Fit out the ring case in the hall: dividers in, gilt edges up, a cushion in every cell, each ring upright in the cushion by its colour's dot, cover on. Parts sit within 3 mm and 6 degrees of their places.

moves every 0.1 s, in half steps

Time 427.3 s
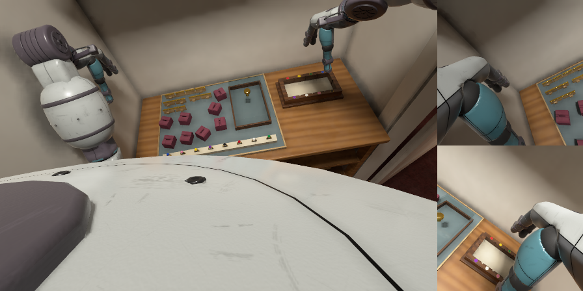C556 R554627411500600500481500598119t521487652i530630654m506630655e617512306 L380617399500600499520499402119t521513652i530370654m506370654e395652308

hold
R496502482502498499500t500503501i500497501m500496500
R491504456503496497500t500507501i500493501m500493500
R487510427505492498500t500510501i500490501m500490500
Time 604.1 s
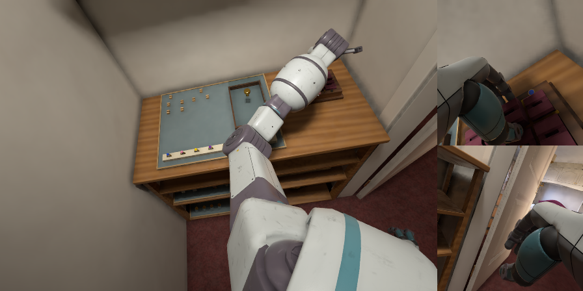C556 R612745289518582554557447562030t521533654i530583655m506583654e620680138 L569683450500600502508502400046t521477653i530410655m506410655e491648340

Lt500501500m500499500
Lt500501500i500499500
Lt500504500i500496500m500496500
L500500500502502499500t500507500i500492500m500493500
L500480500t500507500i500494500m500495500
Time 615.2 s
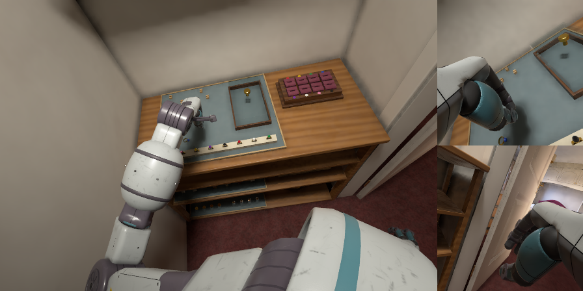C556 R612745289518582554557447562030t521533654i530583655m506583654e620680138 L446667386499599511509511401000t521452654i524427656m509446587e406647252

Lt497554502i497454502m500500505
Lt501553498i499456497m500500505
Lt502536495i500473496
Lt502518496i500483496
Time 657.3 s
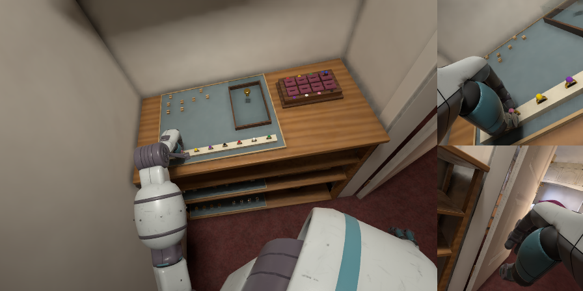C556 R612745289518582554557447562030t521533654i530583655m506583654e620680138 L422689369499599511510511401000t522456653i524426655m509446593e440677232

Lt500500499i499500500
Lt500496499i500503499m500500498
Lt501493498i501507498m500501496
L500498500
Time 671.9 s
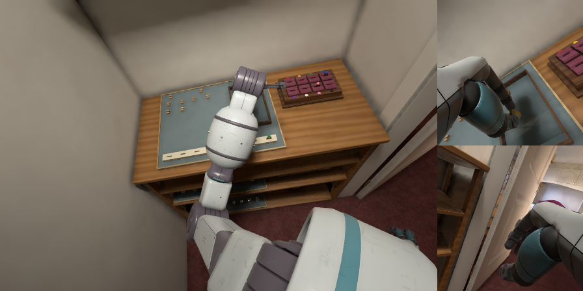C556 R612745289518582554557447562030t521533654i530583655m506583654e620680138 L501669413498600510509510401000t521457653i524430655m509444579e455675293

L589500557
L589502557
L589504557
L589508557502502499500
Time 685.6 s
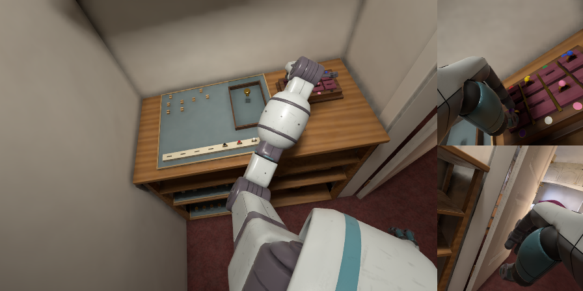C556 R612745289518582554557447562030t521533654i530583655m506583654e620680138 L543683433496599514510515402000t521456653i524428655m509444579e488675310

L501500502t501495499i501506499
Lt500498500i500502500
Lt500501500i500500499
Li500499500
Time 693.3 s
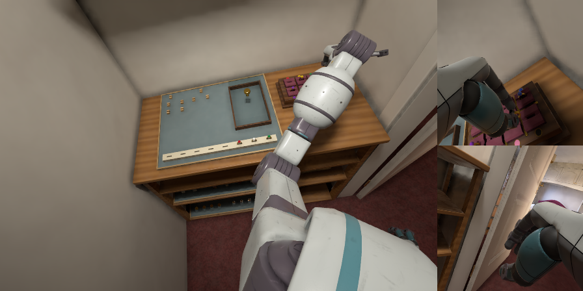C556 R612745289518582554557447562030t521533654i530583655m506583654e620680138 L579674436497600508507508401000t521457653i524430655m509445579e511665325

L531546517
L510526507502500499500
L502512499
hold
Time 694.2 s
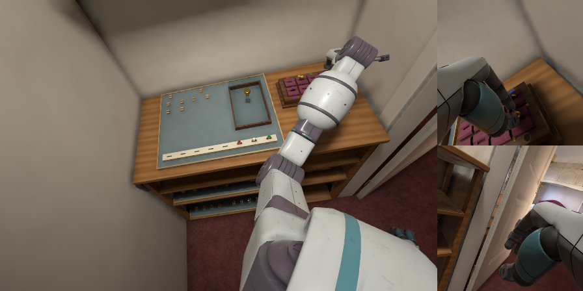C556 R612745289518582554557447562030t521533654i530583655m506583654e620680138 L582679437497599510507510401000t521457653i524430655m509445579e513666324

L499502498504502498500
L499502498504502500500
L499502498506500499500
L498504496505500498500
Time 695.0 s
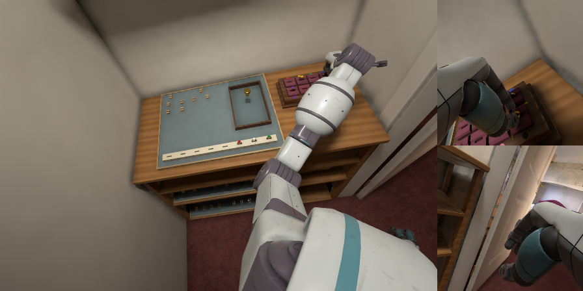C556 R612745289518582554557447562030t521533654i530583655m506583654e620680138 L581681436499599514507514401000t521457653i524430655m509445579e511668321

L502510499
L502510499
L500508500
hold
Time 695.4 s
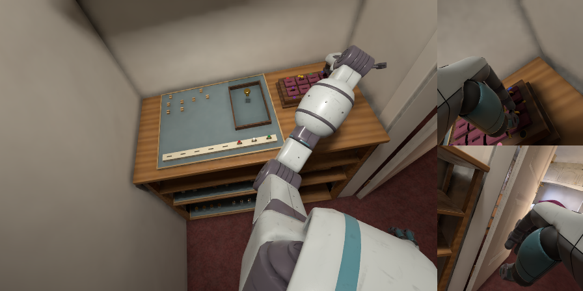C556 R612745289518582554557447562030t521533654i530583655m506583654e620680138 L581683436499599514507514401000t521457653i524430655m509445579e511669321

hold
Lt501496499i501504499
L500500500t500501500i500501500
Li500499500
Lt500501500
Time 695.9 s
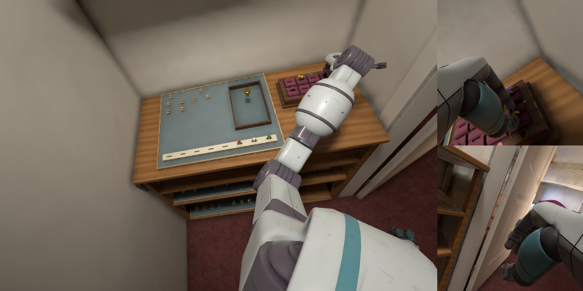C556 R612745289518582554557447562030t521533654i530583655m506583654e620680138 L581683436499599514507514401002t521459653i524428655m509445579e511669321

Lt500501500i500499500
Lt500501500i500499500
Lt500505500i499495500m500500501
L500496500t500506500i499491499m500502504
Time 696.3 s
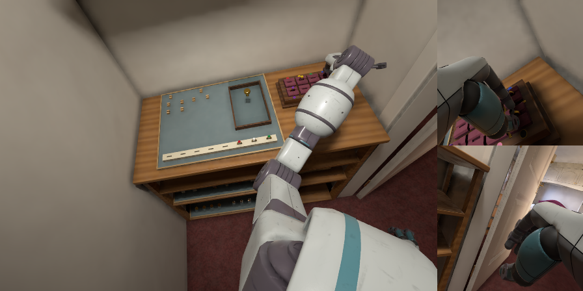C556 R612745289518582554557447562030t521533654i530583655m506583654e620680138 L581683436499599514507514401006t521462653i524425655m509445579e511669321

L495480498i499493500m500501509
L485462491t500501500m500500506e482496508
L457458473m500500504e459504496
L428466457m500500503
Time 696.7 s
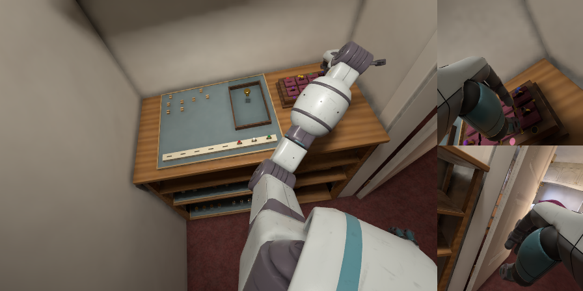C556 R612745289518582554557447562030t521533654i530583655m506583654e620680138 L575676433499599515507515401011t521464653i523419655m509447587e507669321

L413474447
L408482445498498501500m500500503
L407490443m499500503
L409494442
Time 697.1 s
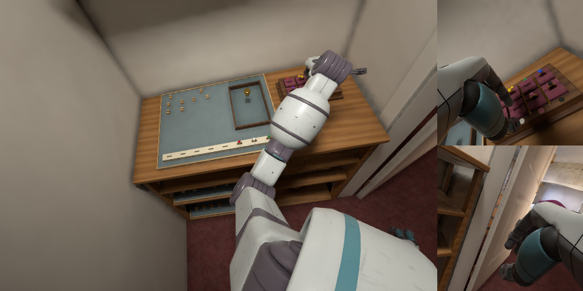C556 R612745289518582554557447562030t521533654i530583655m506583654e620680138 L556672421499599515507515401011t521464653i523419655m509447591e491674313

L409498442m500499502e419516455
L407498443497498499500m500499502e416512454
L405500444
L407502443
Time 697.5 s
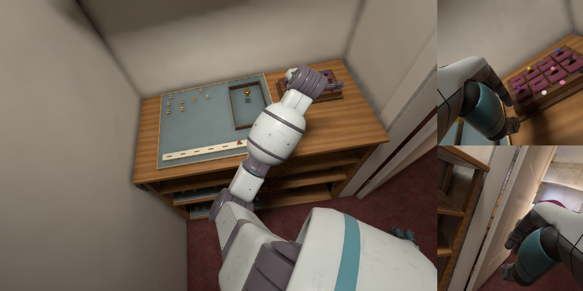C556 R612745289518582554557447562030t521533654i530583655m506583654e620680138 L537671409499599515508515401011t521464653i523419655m508446593e474677302

L407504443496498502500
L407506443
L407510443
L407514443
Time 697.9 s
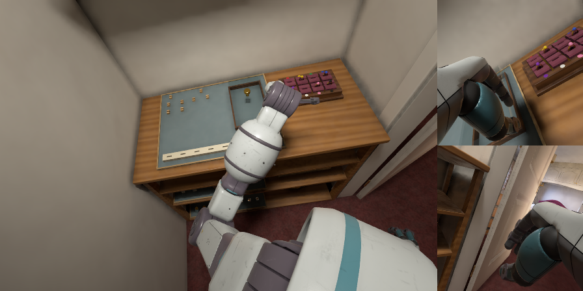C556 R612745289517582554557447562030t521533654i530583655m506583654e620680138 L518673397499599514509514401011t521464653i523419655m508446593e458678288

L407514443498498501500
L409516444
L409522444497498499500
L410524446e441486408
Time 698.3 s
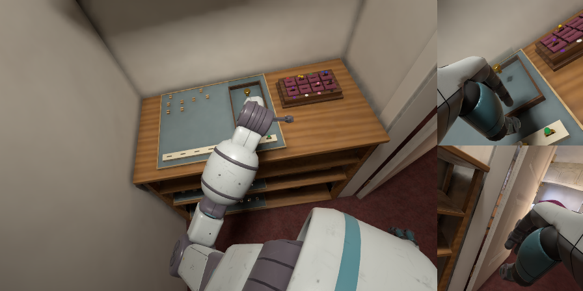C556 R612745289517582554557447562030t521533654i530583655m506583654e620680138 L498676385500599513510513401011t521464653i523419655m508446593e444678269

L413526447498498501500e446482408
L421526450
L439522461
L458514475
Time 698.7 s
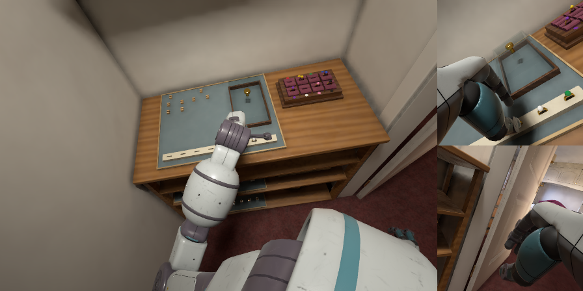C556 R612745289518582554557447562030t521533654i530583655m506583654e620680138 L483681375499599512510513401011t521464653i523419655m508446593e435674251

L479508487
hold
hold
hold
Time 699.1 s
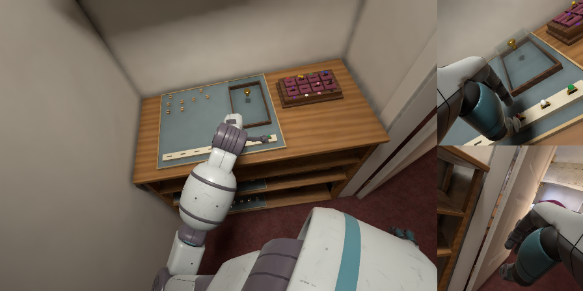C556 R612745289518582554557447562030t521533654i530583655m506583654e620680138 L481682374499599512510512401011t521464653i523419655m508446593e434674247

L500516504498500501500
L500530509
L499534507
L499528503
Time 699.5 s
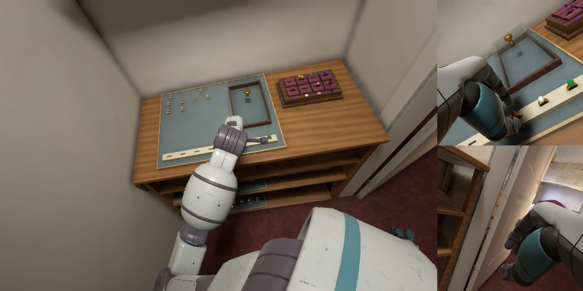C556 R612745289518582554557447562030t521533654i530583655m506583654e620680138 L481687376498599511510511401011t521464653i523419655m508446593e435675247

L500518500
hold
hold
hold
L500500500499498498500t500497500i500505500
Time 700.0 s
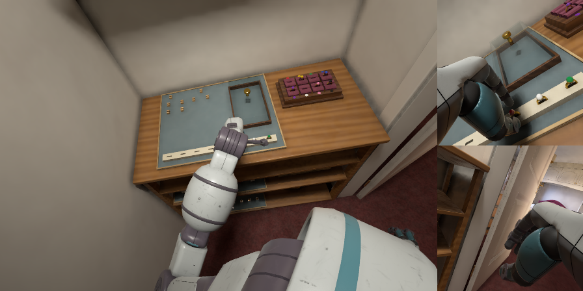C556 R612745289518582554557447562030t521533654i530583655m506583654e620680138 L481689375499599511510511401011t521464653i523420655m508446593e435675246

Lt500496500i500506500
L500500500500500500500t500496500i501506500
Lt500496500i501506500
Lt500497500i501506500
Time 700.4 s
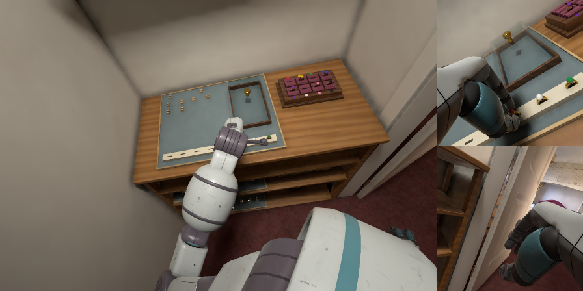C556 R612745289518582554557447562030t521533654i530583655m506583654e620680138 L481689375499599511511511401002t521459653i524427655m508446593e436675246

Lt500497500i501506500
Lt501500500i500502499
Lt501496499i501505498m500500499
L500494500t501492498i501508497m500501496
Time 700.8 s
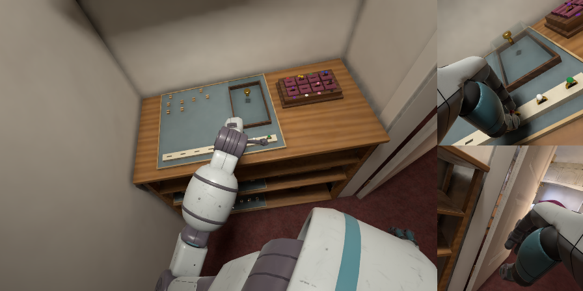C556 R612745289518582554557447562030t521533654i530583655m506583654e620680138 L481689375499599511511511401001t522459653i525430655m508446592e436675246

L500488500
L500480500t500491498i501508498m500500496
L503474503m500500496
L514466516m500500496
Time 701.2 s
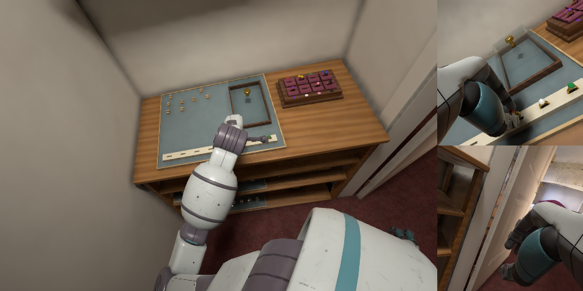C556 R612745289518582554557447562030t521533654i530583655m506583654e620680138 L482684376499599511511511401000t521458653i524430655m508446587e435675248

L525460532m500500496
L540452550
L552448562498502501500m500500496
L558448571
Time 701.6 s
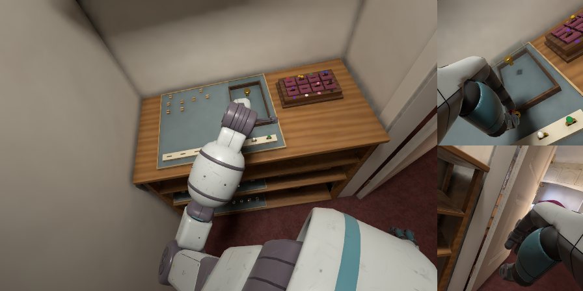C556 R612745289518582554557447562030t521533654i530583655m506583654e620680138 L491674387499599511510511401000t521458653i524430655m508446582e438675265

L561454573m500500497
L564464574m500499498
L565474578
L568486579500502500500m500498498
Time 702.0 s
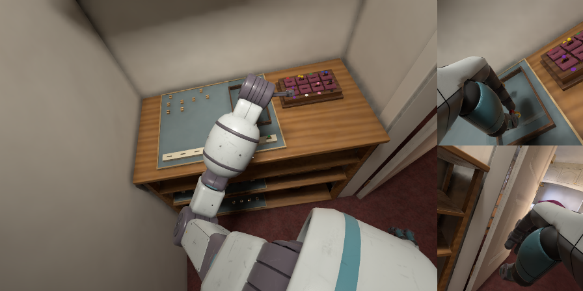C556 R612745289518582554557447562030t521533654i530583655m506583654e620680138 L504667403499599510510510401000t521458653i524430655m508445580e447672289

L567494582e550486583
L567504582
L566510580
L568516579502502499500
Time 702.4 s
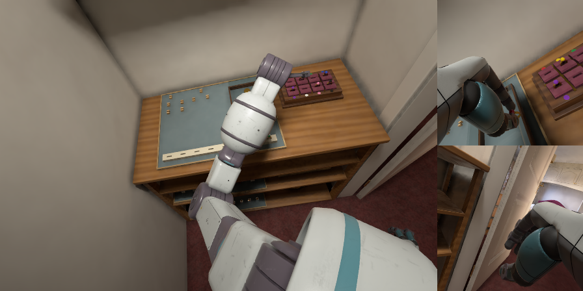C556 R612745289518582554557447562030t521533654i530583655m506583654e620680138 L519668420498600509509509401001t521458653i524430655m508444578e459670306

L568518579
L568524579
L567528577
L566532574
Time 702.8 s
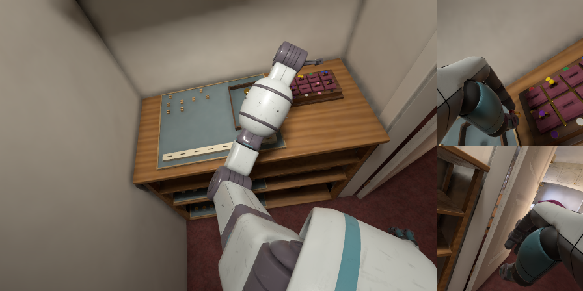C556 R612745289518582554557447562030t521533654i530583655m506583654e620680138 L533673437498600509509509401001t521458653i524430655m508444578e474667318

L560530570
L546528554502502499500
L531524535
L515516515
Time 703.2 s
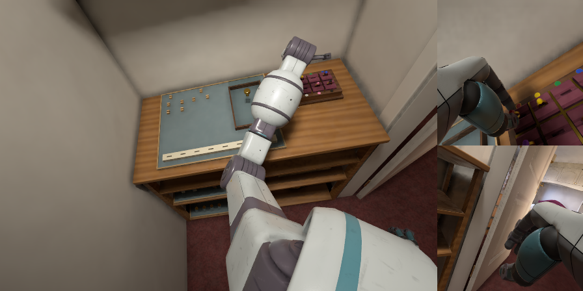C556 R612745289518582554557447562030t521533654i530583655m506583654e620680138 L542679447498600509508509401001t521458653i524430655m508444578e485664325

L504506505
Lt502492497
L499502498502500499500
hold
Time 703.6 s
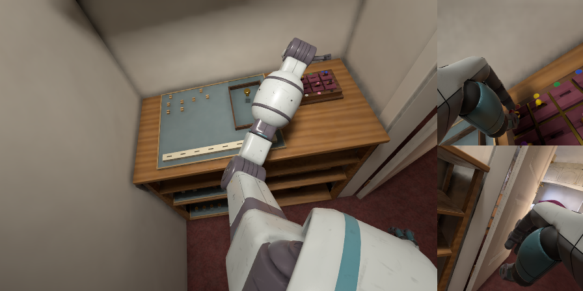C556 R612745289518582554557447562030t521533654i530583655m506583654e620680138 L542679447499599510508510401000t521458653i524430655m508444578e485664324

L500502500501502497500
L499500503
L499502503498504496500
L499502503498504496500
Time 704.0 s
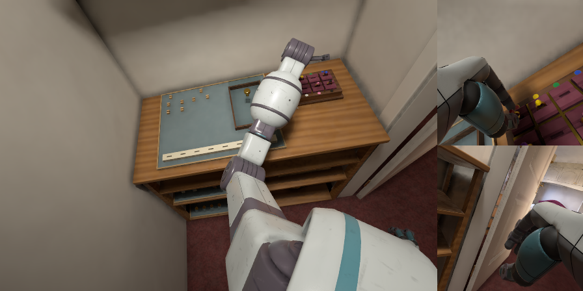C556 R612745289518582554557447562030t521533654i530583655m506583654e620680138 L542679448501600510506509401000t522458652i524430655m508444578e485664324

L498502501500504496500
L498502501
L500506500499502498500
L500510500
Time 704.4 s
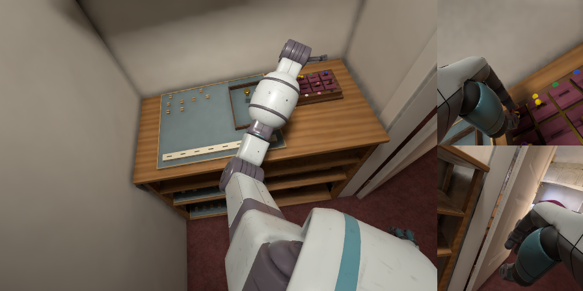C556 R612745289518582554557447562030t521533654i530583655m506583654e620680138 L542680448503600509504509401000t522458652i524430655m508444578e484665324

L500512500
L500512500
L500512500
L500512500
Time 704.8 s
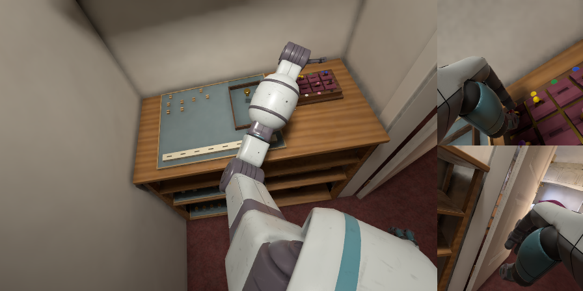C556 R612745289518582554557447562030t521533654i530583655m506583654e620680138 L542683448503600509504509400000t522458652i524430655m508444578e484665323

hold
hold
hold
Lt501496500i501504499
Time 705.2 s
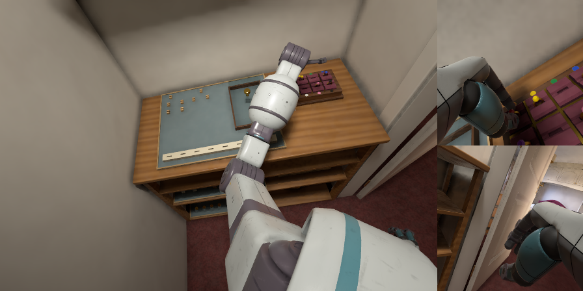C556 R612745289518582554557447562030t521533654i530583655m506583654e620680138 L542683448503600509504509401000t522458652i524430655m508444578e484665323

L500500500t500501500i500501500e494498501
Li500499500e494498501
hold
Lt500501500i500499500
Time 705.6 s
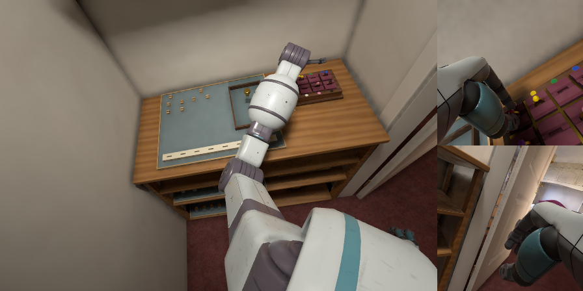C556 R612745289518582554557447562030t521533654i530583655m506583654e620680138 L542683448503600509504509401003t521459653i524429656m508444578e483665323

Lt500501500i500499500
Lt500505500i499495500m500500501
L499496498t500507500i498490499m500500502
L497478493i499492499m500502508
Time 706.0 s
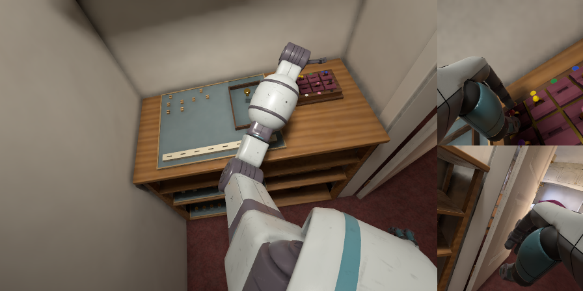C556 R612745289518582554557447562030t521533654i530583655m506583654e620680138 L541682448503600509504509400012t521465653i523422655m509444580e483665323

L490460483t500503501m500502510
L472452458500498500500t500500501i500499500m500500506
L456456430501498502500t500498500m500499505
L444464413501498502500m500500503
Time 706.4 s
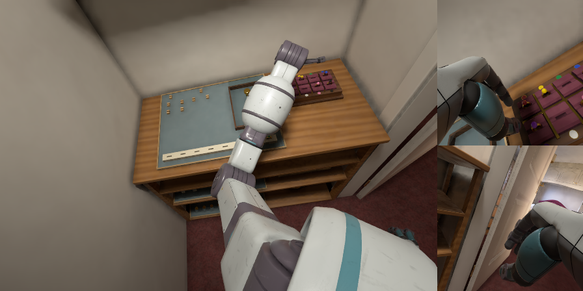C556 R612745289518582554557447562030t521533654i530583655m506583654e620680138 L535673437502599511505511401013t521466653i523419655m509445589e477666319

L441472408m500500503
L441484406498498501500m500500502
L441490406499496503500m500500502e430514437
L440498404
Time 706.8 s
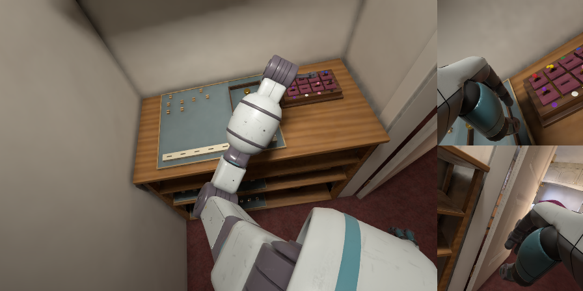C556 R612745289518582554557447562030t521533654i530583655m506583654e620680138 L522669417502599512507512401012t521465653i523419655m509446592e462671306

L440500404
L440510404496498502500
L441516406498496501500
L441526408499496503500
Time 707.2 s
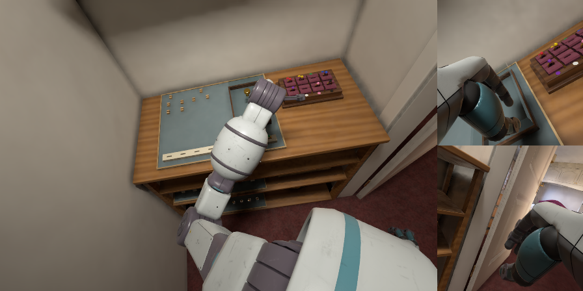C556 R612745289518582554557447562030t521533654i530583655m506583654e620680138 L510671397501599512509512401012t521465653i523419655m509446593e449674288

L443532407
L446540413499498503500
L449544420
L462538438498498501500e469498415
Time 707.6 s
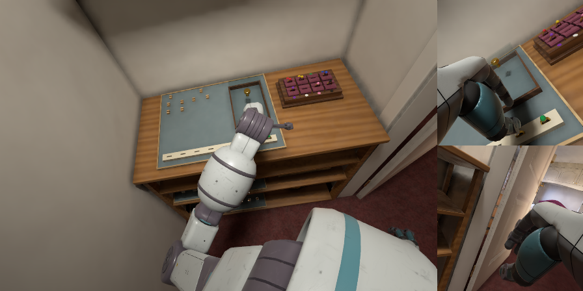C556 R612745289518582554557447562030t521533654i530583655m506583654e620680138 L499679379500599512510512401012t521465653i523419655m509446593e440676265

L475526459498498501500
L487516482
hold
hold
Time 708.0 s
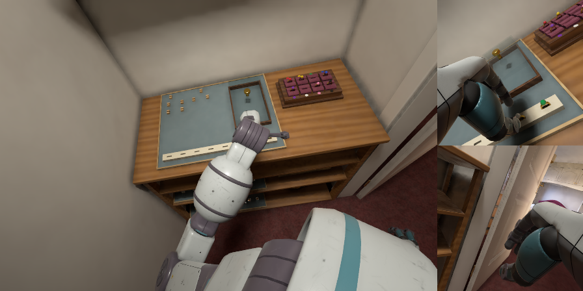C556 R612745289518582554557447562030t521533654i530583655m506583654e620680138 L496682376499599512510512401012t521465653i523419655m509446593e437675257

L500500500
L500502500
L499516503
L499530507
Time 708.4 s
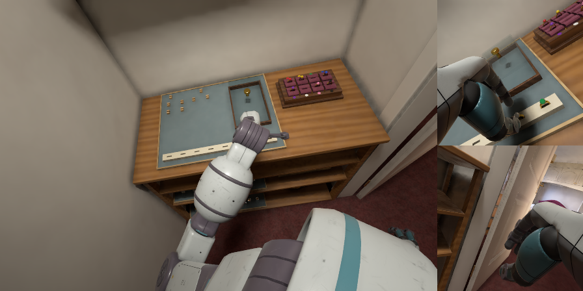C556 R612745289518582554557447562030t521533654i530583655m506583654e620680138 L496684376499599511510511401012t521465653i523419655m509446593e437676257

L498534505
L499528503
L500516500
hold
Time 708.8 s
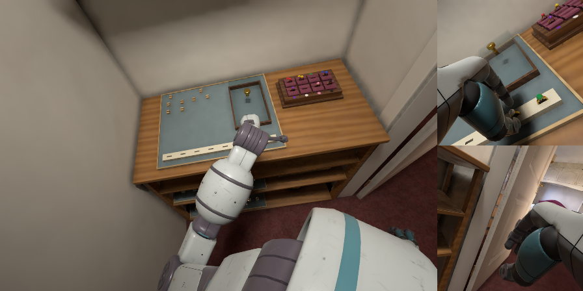C556 R612745289518582554557447562030t521533654i530583655m506583654e620680138 L496689377499599512510512401012t521465653i523419655m509446593e438676254

hold
L500500500498498501500t500499500i500501500
Lt500496500i500504500
L500500500500500500500i500504500
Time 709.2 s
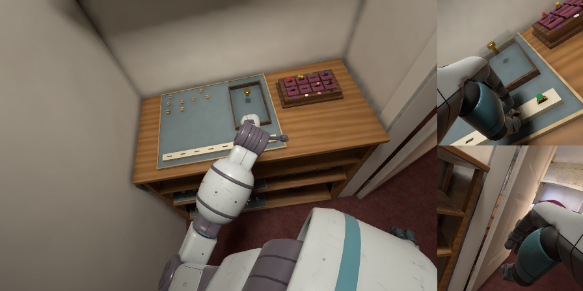C556 R612745289518582554557447562030t521533654i530583655m506583654e620680138 L496689377499599511511511401008t521462653i523422655m509446593e438677255

Lt500496500i501505500
L500500500t500497500i501505500
Lt500497500i501505500
Lt500497500i500505500
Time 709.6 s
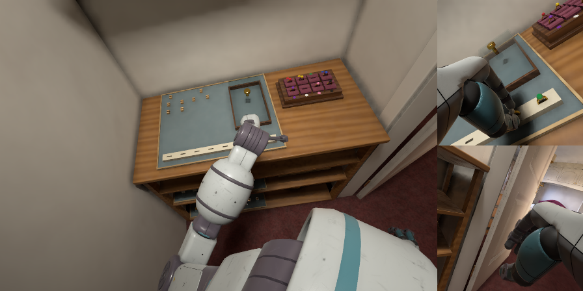C556 R612745289518582554557447562030t521533654i530583655m506583654e620680138 L496689377499599511511511401002t522459653i524427655m509446593e438676255

Lt500496500i500505500
L500494500t500499500i500501500
L500488500t500496499i501504498m500500498
L500480500t501493498i502508497m500501496
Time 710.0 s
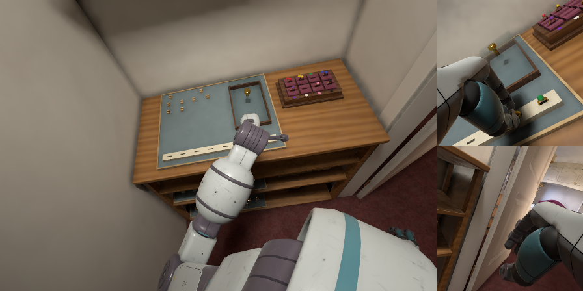C556 R612745289518582554557447562030t521533654i530583655m506583654e620680138 L496687377499599511511511401000t521458653i524429655m509446591e438676255

L503474503i501507497
L516470517t501492498i501508498m500500496
L533468534m500500496
L551460552499502503500m500500496
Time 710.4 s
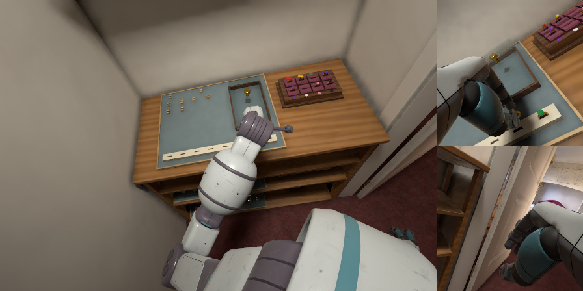C556 R612745289518582554557447562030t521533654i530583655m506583654e620680138 L501681381499599511511511401000t522458653i524430655m509446586e440677263

L563452562m500500496e536494611
L569448566
L569452568m500500496
L572456569
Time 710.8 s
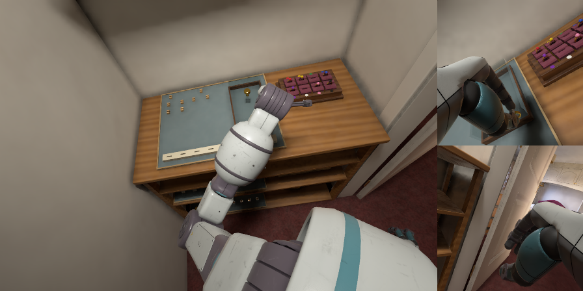C556 R612745289518582554557447562030t521533654i530583655m506583654e620680138 L515671396498599511510511401000t522458653i524430655m509446582e450675286

L573460570499502498500m500499497
L574468572
L575478574500502500500
L577492575
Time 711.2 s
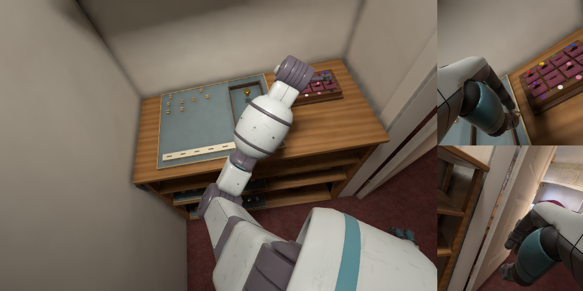C556 R612745289518582554557447562030t521533654i530583655m506583654e620680138 L531665411498600509509510401000t522458653i524430655m509445579e465672305

L577506575500502500500e567482562
L575522574
L573534570
L569548566
